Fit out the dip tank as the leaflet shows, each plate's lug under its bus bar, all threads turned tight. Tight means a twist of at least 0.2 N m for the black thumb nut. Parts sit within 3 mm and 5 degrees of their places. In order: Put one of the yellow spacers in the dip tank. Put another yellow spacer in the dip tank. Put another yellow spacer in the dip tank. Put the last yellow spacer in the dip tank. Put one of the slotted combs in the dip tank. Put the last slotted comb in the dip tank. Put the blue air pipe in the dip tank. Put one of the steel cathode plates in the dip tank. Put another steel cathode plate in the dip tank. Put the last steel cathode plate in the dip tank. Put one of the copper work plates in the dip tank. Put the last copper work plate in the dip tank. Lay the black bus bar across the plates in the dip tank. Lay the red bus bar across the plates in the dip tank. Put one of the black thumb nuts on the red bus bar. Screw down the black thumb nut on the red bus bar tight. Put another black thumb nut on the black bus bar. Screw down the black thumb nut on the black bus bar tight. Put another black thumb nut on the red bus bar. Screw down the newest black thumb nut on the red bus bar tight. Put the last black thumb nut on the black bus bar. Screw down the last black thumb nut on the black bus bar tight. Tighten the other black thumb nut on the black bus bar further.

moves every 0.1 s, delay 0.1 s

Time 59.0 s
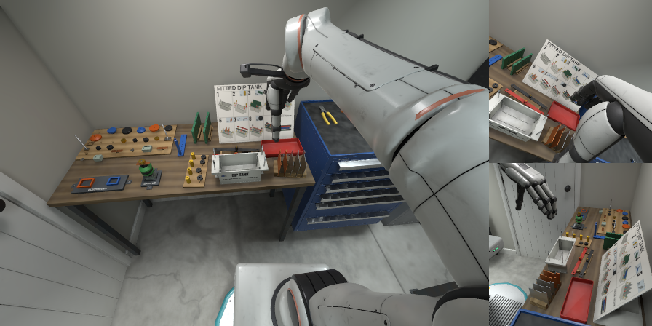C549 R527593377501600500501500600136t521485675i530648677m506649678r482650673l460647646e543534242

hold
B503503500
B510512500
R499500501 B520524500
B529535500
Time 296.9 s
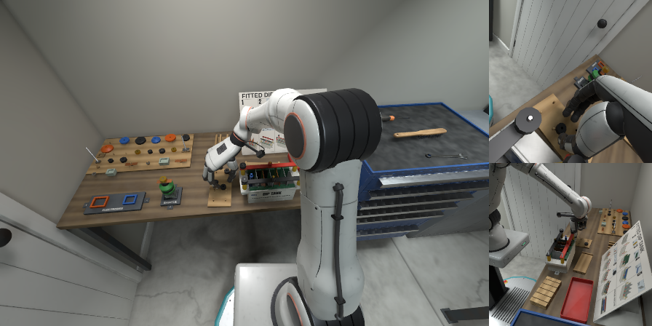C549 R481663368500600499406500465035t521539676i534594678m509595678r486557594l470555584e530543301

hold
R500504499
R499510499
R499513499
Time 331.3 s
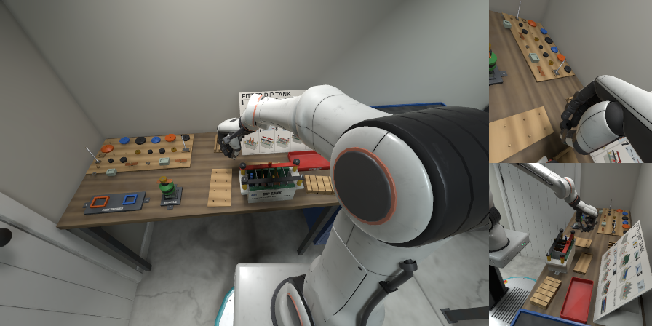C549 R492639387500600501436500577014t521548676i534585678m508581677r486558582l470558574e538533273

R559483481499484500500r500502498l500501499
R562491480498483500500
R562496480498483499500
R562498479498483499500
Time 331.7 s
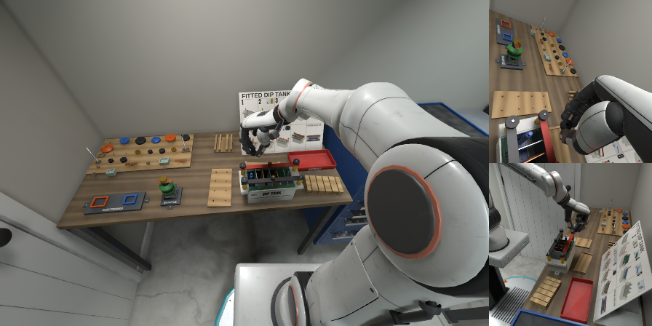C549 R516630379499600502420499560014t521548676i534585678m508581678r486560580l469559573e541532265

R561498477498482499500
R559498474498481499500
R555498473498481499500
R545499475498483499500
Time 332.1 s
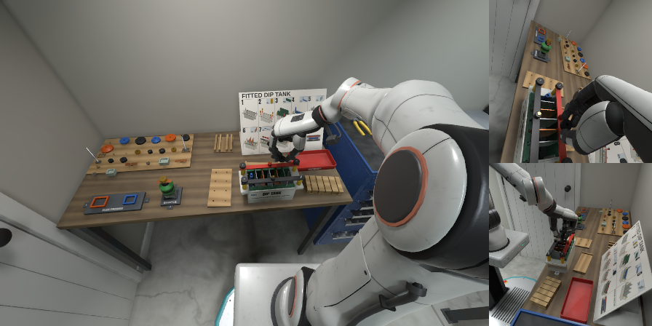C549 R541629369499600502407499537014t521548676i534585678m508581678r486560579l469560572e544532267

R533501480498487499500
R520506487497492499500
R510510493497496499500
R504508497498498499500
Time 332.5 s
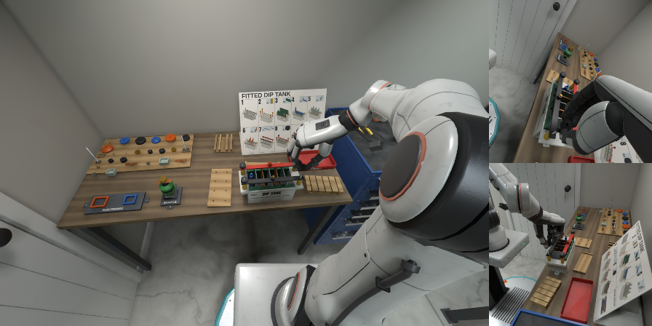C549 R556630360499600502402499519014t521548676i534585678m508581678r486560579l469560572e547533271

hold
hold
hold
R499505501498500500500
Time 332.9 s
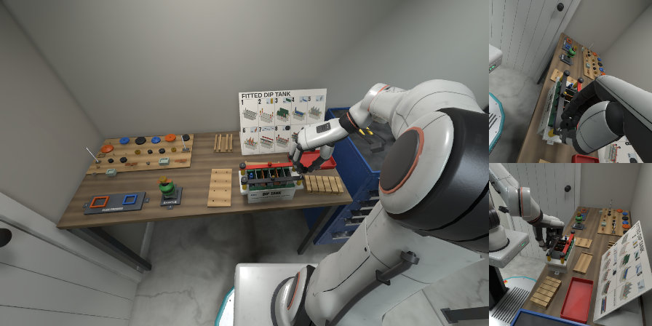C549 R557632359500600500401500517014t521548676i534585678m508581678r486560579l469560572e547533272

R499510502497500500500
R499510502
R499507500
R500504499
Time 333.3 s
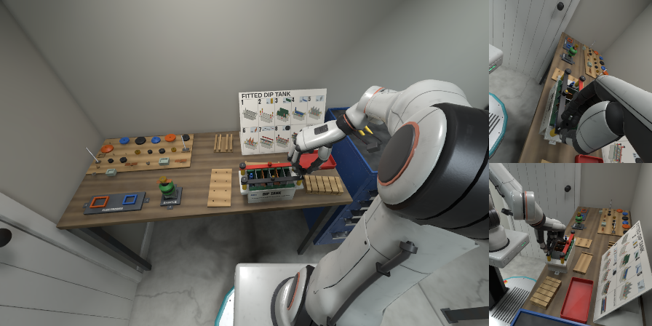C549 R557635360500600497401500517014t521548676i534585678m508581678r486560579l469560572e549534275

R500504499
R500505500
R500506499
R500507499
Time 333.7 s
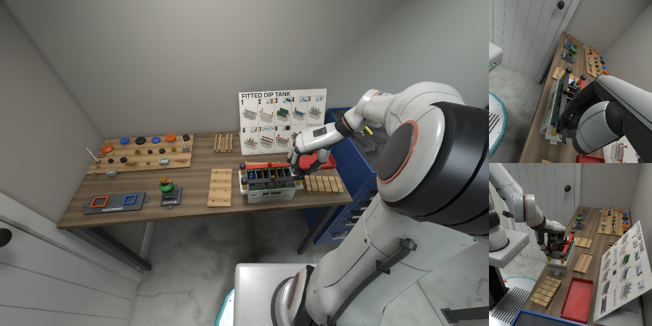C549 R557637360500600497401500517014t521548676i534585678m508581678r486560579l469560572e549534276

R501508499
R501505500
R500502500
R500502499500500500500
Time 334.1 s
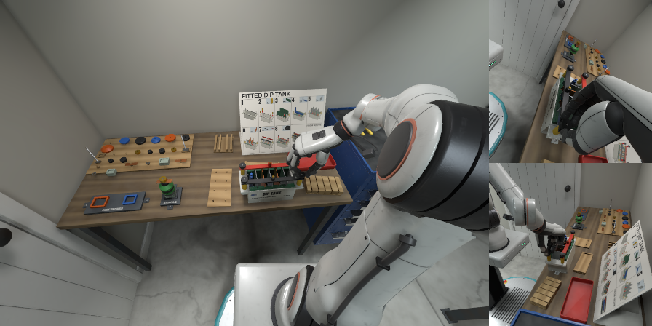C549 R557640360500600497401500517014t521548676i534585678m508581677r486560579l469560572e549534277

hold
Rt502518494i498489496m500493497r499501500
Rt501506498i499496499m500498499r500501500
Rt500499500i500501500m500501500r500499500
Rt500499500i500502500m500501500r500499500
Rt500499500i500502500m500502500
Rt500498500i500502500m500502500
Rt500495500i499505500m500508500r500500502l500499502
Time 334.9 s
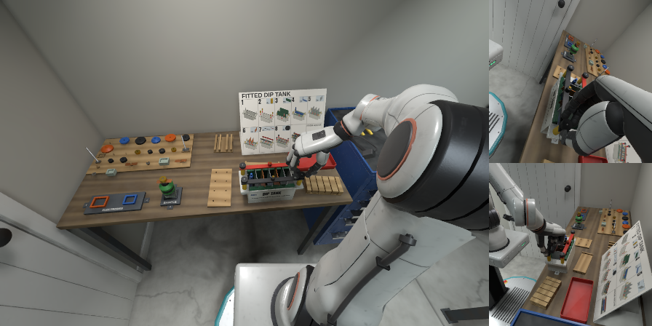C549 R557640360500600497401500517018t521545677i535587678m508583677r486559580l469560572e549534277

Rt500494500i499506500m500510500r500497504l500500504
Rt501497500i499504500r500498508l500499505
R500499500i500501500m500503501r500499506l502496506
R499499500r500500504l501497507
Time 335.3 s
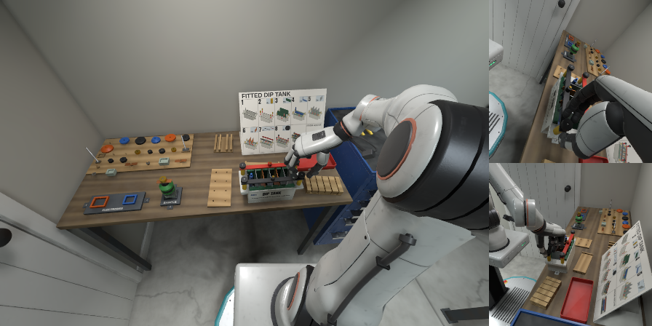C549 R557641360500600497401500517031t521540677i534593678m508593677r486557584l469559576e549534277

R495498499502500503500r500500503
R490496497504500506500r500500503
R488497492r500500503l501500502
R487499488501500502500r500500503
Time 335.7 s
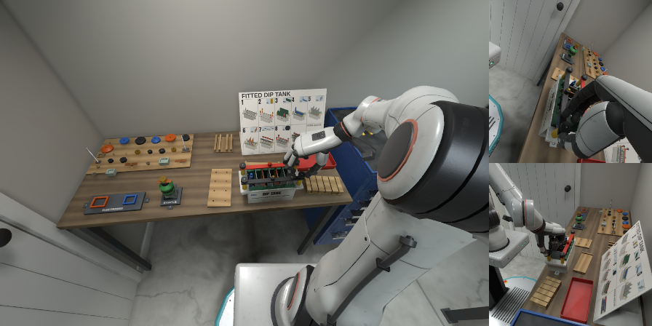C549 R555640360496600500402496517034t521538677i534592678m508593678r486557590l469556583e549534276

R484500490t502508499r500500503
R481500496t502512499l500500501
R482499505t500514498
R486499512t497514498
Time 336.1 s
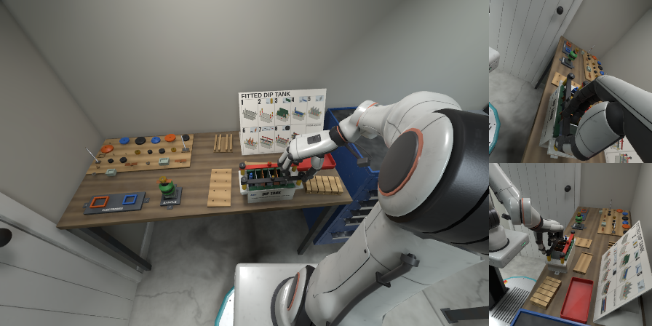C549 R548640356494600501402494517038t525533678i534592678m508593678r486557593l470556584e546533272

R493500516t495508498
R501500516t495503499
R509500512t498498500
R514499508t500494501
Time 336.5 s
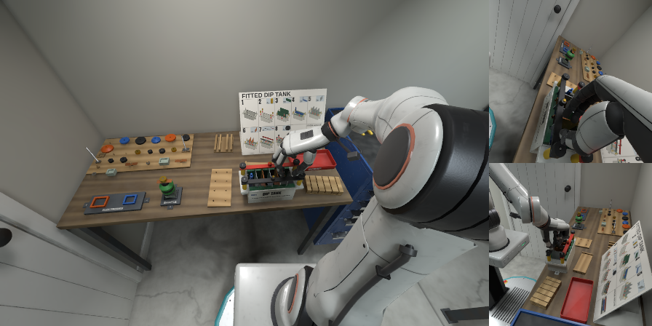C549 R545640362494600501402494517024t521548676i534592678m508593678r486557593l470556585e548534275

R516499501t501493502
R517500494t501490502
R515501487t503488503
R509501482t506486503
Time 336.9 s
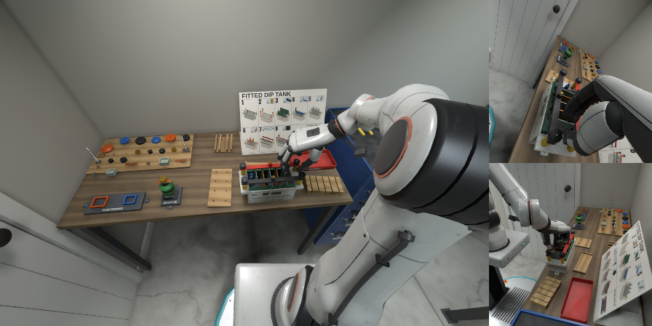C549 R551639364494600501402493517022t517550675i534592678m508593678r486557593l470556585e550534278

R500501480t510489502
R491500483t511497501
R485499490t508503500
R482499497t504506499
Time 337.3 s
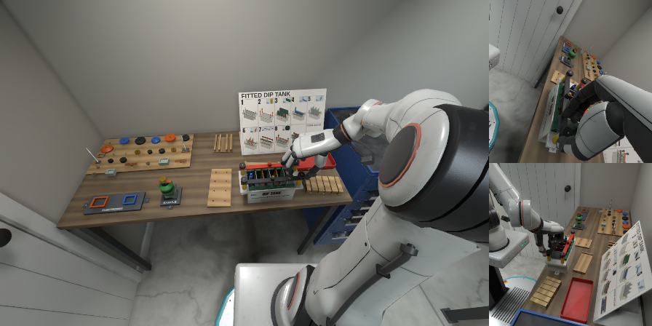C549 R552640357494600501402494517040t523531678i534592678m508593678r486557593l470556585e548533274

R483500504t500508498
R487500510t497509498
R494499514t495508499
R502499516t492506499
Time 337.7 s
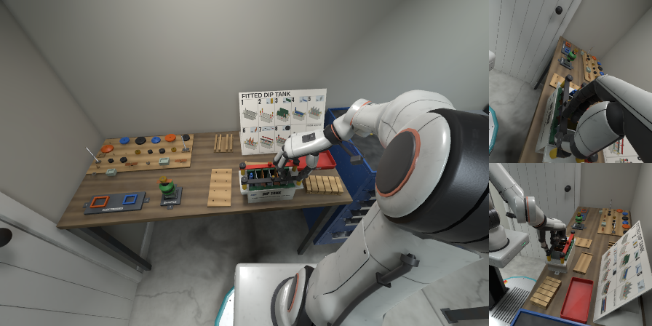C549 R546640358494600501402494517034t529537677i534592678m508593678r486557593l470556585e546533273

R509500514t491502500
R515501509t493498500
R518500501t495495501
R518500494t498493501
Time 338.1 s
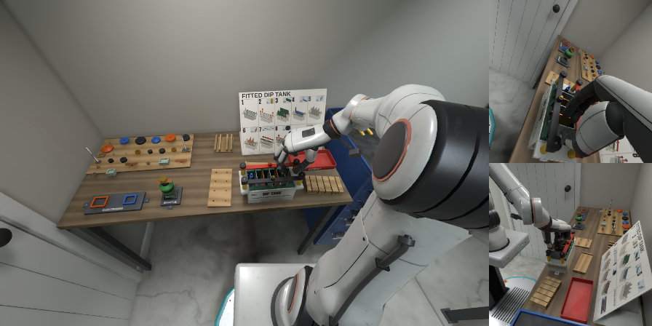C549 R548640364494600501402494517023t521548675i534592678m508593678r486557593l470556585e549534278

R515500488t501490502
R509501483t504489503
R501501480t508490503
R492501482t512496502
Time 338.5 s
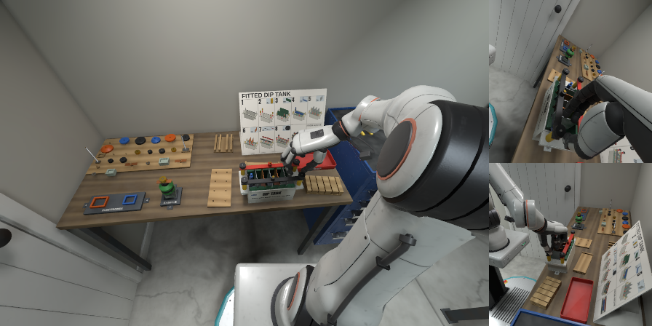C549 R553639361494600502402494517031t511540676i534592678m508593678r486557593l470556585e549534276

R485500489t512503500
R481499495t509508499
R482499503t504512498
R486499510t500513498
